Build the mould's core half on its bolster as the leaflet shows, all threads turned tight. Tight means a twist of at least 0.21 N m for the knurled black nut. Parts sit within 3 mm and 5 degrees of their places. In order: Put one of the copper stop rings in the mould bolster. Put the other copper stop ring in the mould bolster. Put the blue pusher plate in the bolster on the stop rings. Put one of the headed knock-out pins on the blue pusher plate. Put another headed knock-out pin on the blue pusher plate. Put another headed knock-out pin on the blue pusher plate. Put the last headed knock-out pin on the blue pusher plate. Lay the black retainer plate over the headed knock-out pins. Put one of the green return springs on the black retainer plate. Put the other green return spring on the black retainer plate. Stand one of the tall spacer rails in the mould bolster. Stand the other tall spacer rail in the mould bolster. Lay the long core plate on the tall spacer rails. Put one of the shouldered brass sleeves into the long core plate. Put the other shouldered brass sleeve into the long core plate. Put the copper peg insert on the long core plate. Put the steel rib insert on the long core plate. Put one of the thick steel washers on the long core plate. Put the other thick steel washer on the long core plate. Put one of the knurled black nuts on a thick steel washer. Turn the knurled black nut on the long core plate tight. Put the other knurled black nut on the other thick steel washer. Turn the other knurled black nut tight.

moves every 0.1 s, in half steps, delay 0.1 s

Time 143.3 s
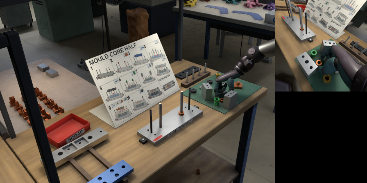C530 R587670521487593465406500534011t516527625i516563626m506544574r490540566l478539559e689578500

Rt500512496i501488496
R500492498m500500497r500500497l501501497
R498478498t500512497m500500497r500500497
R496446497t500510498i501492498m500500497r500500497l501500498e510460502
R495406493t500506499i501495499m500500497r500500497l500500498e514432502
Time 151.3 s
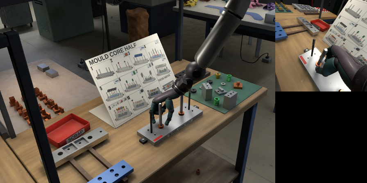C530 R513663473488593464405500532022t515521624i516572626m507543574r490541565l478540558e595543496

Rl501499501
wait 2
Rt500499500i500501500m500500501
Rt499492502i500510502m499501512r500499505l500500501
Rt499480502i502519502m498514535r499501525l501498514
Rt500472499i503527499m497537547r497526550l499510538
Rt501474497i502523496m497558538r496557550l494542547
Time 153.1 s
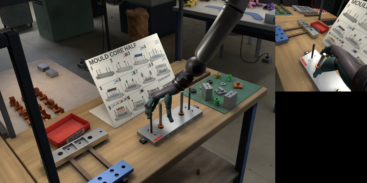C530 R512654470487593465406500533071t515505627i521590625m504591626r488591621l472592608e593533490

R447424413513518494500t500506498i500498501m500501500r500498500
R438448401515522494500t500499499i500499500m500498500
R433468399517522495500t500499500i500497500
R432482401517522493500i500500499m500497500
R433492399515522492500t500499500
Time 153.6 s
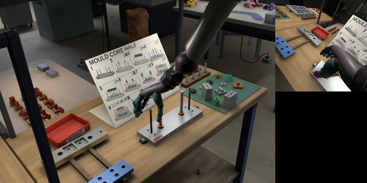C530 R498644451488597477412500547068t515506625i521587625m504589625r488589621l472591609e572517445

R431496396515524492500i500501500
R428500390515524492500
R421504383518526491500
R416512374518526489500
R415522370518526489500e522664331
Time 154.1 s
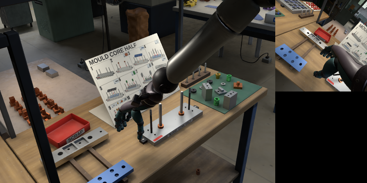C530 R481644428493599490423501563069t515505625i521588625m504589625r488589621l472591609e569533394

R422538375516526488500e512674399
R433558397514522490500
R453570422509516491500
R474568456507510495500
R491550480
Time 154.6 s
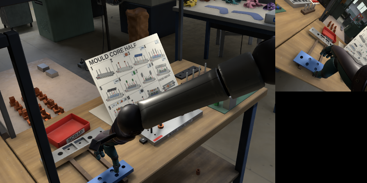C530 R467656407500600500433500574069t515505625i521588625m504589625r488589621l472591609e568566383

R501526496
R502508500
hold
hold
hold
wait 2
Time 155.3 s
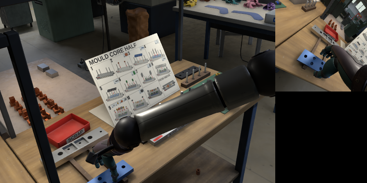C530 R467660406500600500434500575069t515505625i521588625m504589625r488589621l472591609e568570385

R504496503
hold
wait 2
R502508502
R499518504
R499534504500502500500
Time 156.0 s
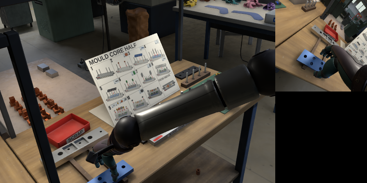C530 R467661407500600500434500575069t515505625i521588625m504589625r488589621l472591609e568571385

R502540502
R504538501
R504528501
hold
hold
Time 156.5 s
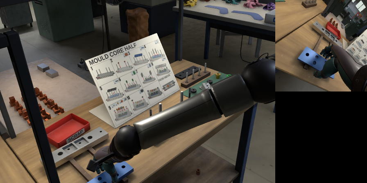C530 R466668407500600500434500575069t515505625i521588625m504589625r488589621l472591609e567577389

hold
R502498500
hold
hold
Rt500504500i500494500m500495500r500495500l500495501
hold
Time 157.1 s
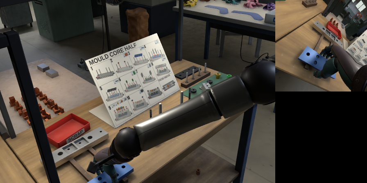C530 R466669407500600500434500575068t515505625i521588625m504589625r488589621l472591609e567578389

Ri500494500m500495500r500495500l500496500
Rt500503500i500495500m500495500r500495500l500497499
Rt500503500i500495500m500495500r500495500l500497500
Rt500504500i500495500m500495500r500495500l500495500
Rt500504500i500501500m500495500r500495500l500495500
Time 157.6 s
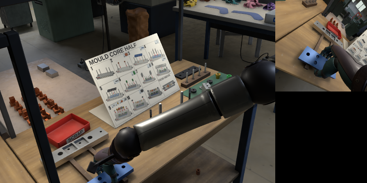C530 R466669407500600500434500575055t515510625i521580625m504581626r488581621l472583609e567578389

Rt500499500i500501500m500498500r500495500
Rt501516498i500492499m500496499r500498500l500496500
Rt502534493i500482497m500492498r500496500
R504496501t503547486i499476495m500488497r500495499
R504484501t503545486r500494499
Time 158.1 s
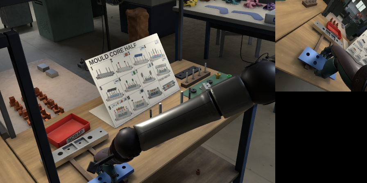C530 R466669407500600500434500575050t516513624i521578625m504578625r487578622l472576609e567578389

R504468503t503546485i499474494m500485496r501493499l500496500
R507432507i500473494m501484496
R514402514
R526378530t502545484
R541374549
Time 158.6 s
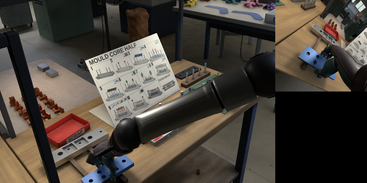C530 R467657409500600500434500575050t517513625i521578625m504578626r488577622l472573609e568563383

R558384572
R570400586
R578420599
R583436606500500498500
R586450612t500545485i500473493
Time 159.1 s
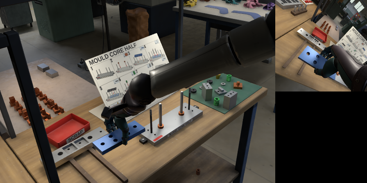C530 R481635426499600500434500575049t517514625i521578625m504578626r488578622l472573609e574535382

R590462613
R590470615
R592478615
R591484617
R593490618
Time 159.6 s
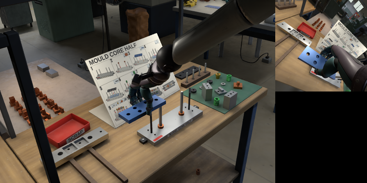C530 R500628451500600500434500575050t516514625i521578625m504578626r488578622l472573609e576517396

R591494617
R590502615
R583520606
R573540590
R550548558
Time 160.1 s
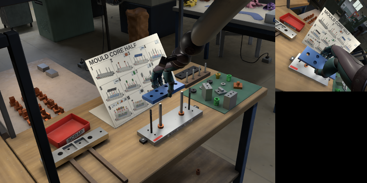C530 R520630476500600500434500575050t516514625i521578625m504578626r488578622l472573609e576508420

R526544528
R509528505
hold
hold
hold
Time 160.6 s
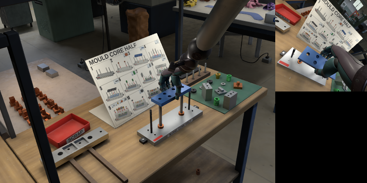C530 R524637481500600500434500575050t516514625i521578625m504578626r488578622l472573609e573511425

R502496500
R502498500500498502500
R502500502500496502500
R502504502
R502508502
R502510498
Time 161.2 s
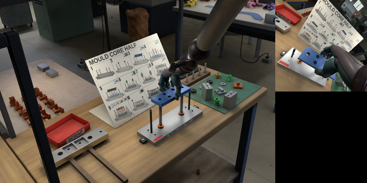C530 R524638482499600500433500574050t516514625i521578625m504578626r488578622l472573609e573511427

R502510498
R502508498
R504508501
hold
hold
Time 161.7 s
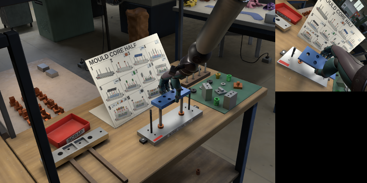C530 R524641482499600500433500574050t516514625i521578625m504578626r488578622l472573609e572513428

R502498498
hold
hold
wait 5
R504516499
R504538499
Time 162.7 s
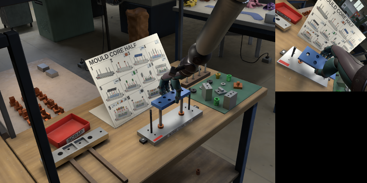C530 R524642482499600500433500574050t516514625i521578625m504578626r488578622l472573609e571514427

R504562499
R502572498
R502580498
R502578498
R502564498
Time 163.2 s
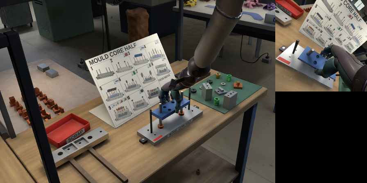C530 R524657481500600500433500574050t515514625i521578625m504578626r488578622l472573609e564528429

R502544500
R504522501
R504508499
hold
R502498498
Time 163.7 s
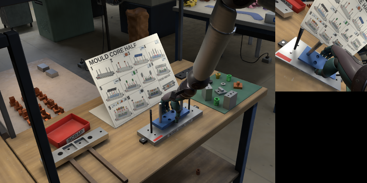C530 R524665481499600500433500574050t515514625i521578625m504578626r488578622l472573609e562533430

hold
R502500500t501535491i499480496m500488497r500495499
Rt500512498i500493499m500496499r500498500
Rt500499500i500501500m500501500r500501500l500501500
Rt500497500i500503500m500503500r500503500l500504500
Rt500496500i500505500m500505500r500506500l500506500
Rt500489499i500514500m500514500r500513500l501515500
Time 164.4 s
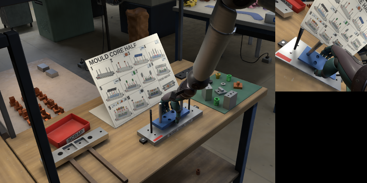C530 R524665481499600500433500574056t515510624i521581625m504581626r488581622l472576609e562534430

Rt500492500i500511500m500509500r500508500
Rt500496500i500504500m500504500
Rt500502500l500503499
R502496498
R502494498
R502486498
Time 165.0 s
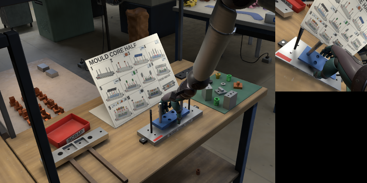C530 R524665481499600500433500574069t515505624i521589626m504589626r488589622l473588610e562533430

R504478501l499503499
R504472501
R502472500
R502480498
hold
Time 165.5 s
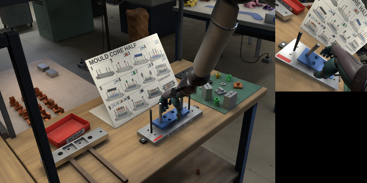C530 R524660481499600500433500574069t515505624i521589626m504589626r488589622l473588609e564529429

hold
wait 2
Rt500498500i499502500m500494498r500498500
Rt500493501i497508500m500477490r500484496l500496501
Rt500487500i495514499m501463472r501460479l504469497
Rt500486499i495514498m502463459r502454455l507450477
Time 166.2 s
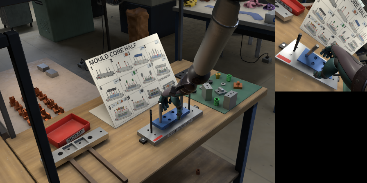C530 R524660481499600500433500574068t515501625i520594626m504574620r488580620l473585610e564529429

Rt500490498m501478460r502469451l505458455
Ri498504499m500492479r501490466l502481455
Rm501498490r501499486l500500472
Rt500499500m501499496r500500495l500501492
Rl501500498
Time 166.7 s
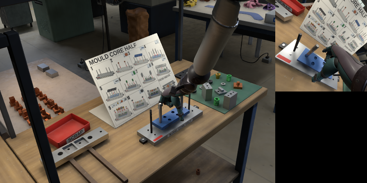C530 R524660481499600500433500574071t515488623i515605624m506544577r490540568l479539562e564529429

Rr500500499l500500498
hold
R502496500t500505501i500495501l500501498
R502488500t500511501i500488501
R504476501t500512501i500488501
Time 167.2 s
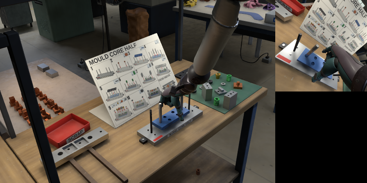C530 R524659481499600500433500574063t515493624i515599626m507543574r490540566l479539560e564528429

R504452501t500513500i500492499
R504432501t500512500i500491499
R504410503t500513500i500489500
R507402509498498500500t500513500i500487500
R513406532498496500500t500512500i500487500
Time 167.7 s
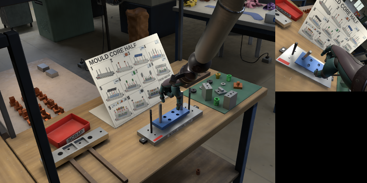C530 R524644482499600500433500574035t515512624i515581625m507543574r490540566l479539560e570516429

R524420556500494500500t500510500i500488500
R530442580500492500500t500509500i500488500
R535458590500490500500t500508500i500489500
R535474599500488500500t500509500i500495500
R537484601500488500500t500499500
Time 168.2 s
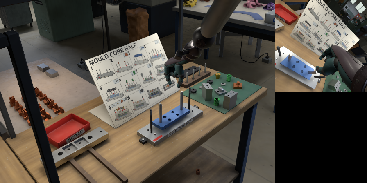C530 R531632501500600499427500569012t515527625i516564625m507543574r490540566l479539560e583504449

R537492601500488502500t501510497i502488496m500500499r500500499l500500499
R539496601500488502500t500503500i500498500m499500500r500501500l501500500
R537498601500488502500t501515496i502487496m500500499r500500499l500500499
R539500601500490500500t502526490i503478490m500500497r500500497l500500498
R539502601500490500500t500503499i500497499m500501500r500499500l500499500
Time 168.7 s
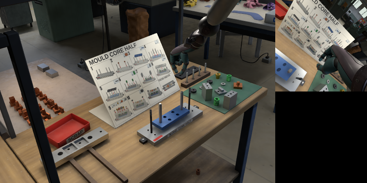C530 R538631521500600499422500563000t516540621i518551622m506543573r490540565l479539559e600506476

R539502601500490500500t499491503i498512504m500500501r500500501l500500501
R539506601500488502500i496512504
R537510603500488502500m500500501
R539516603502488502500
R537522601502490500500
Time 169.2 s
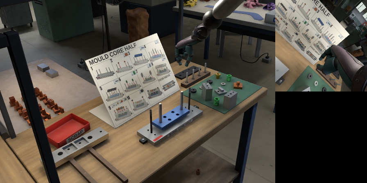C530 R546634543500600499417500555007t515531624i516562626m506544574r490540566l478539560e622517498

R536532595502490500500
R531544586500492500500
R526554565500492502500
R518558543
R511548520
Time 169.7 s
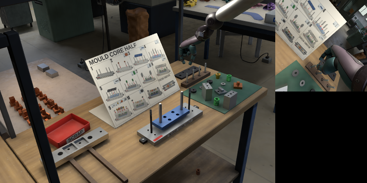C530 R553644561500600499413500550007t515531624i516562626m506544574r490540566l478539560e637538510

R505534507
R502518500
hold
hold
hold
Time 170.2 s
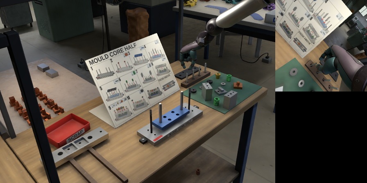C530 R553648562499600500413500550007t515531624i516562626m506544574r490540566l478539560e637542511

hold
hold
R500498498
R498498498
hold
R500498498
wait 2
R502506498
R502518498500500498500
R502532498
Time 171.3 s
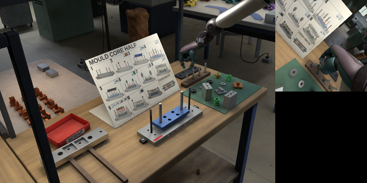C530 R553649562499600500413500550007t515531624i516562626m506544574r490540566l478539560e636543511

R502540498
R502536498
R502526498
hold
R502504498
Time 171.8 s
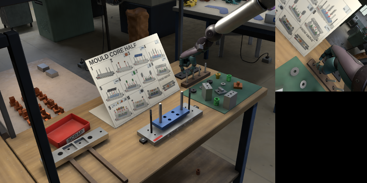C530 R553656562500600500413501550007t515531624i516562626m506544574r490540566l478539560e635548512

hold
hold
Rt500504500i501494500
hold
Rt500504500i501494500
Rt500504500i500494499
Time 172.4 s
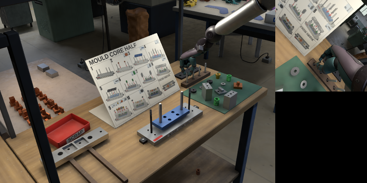C530 R553657562500600500413500550002t515534624i516558626m506544574r490540566l478539560e635548512

Ri500494500
Rt500499500i500498500
Rt500504499i501495498m500500499r500500499l501500499
Rt500507498i501493497m500500497r500500497l501500497
R500492498t501508497i501494497
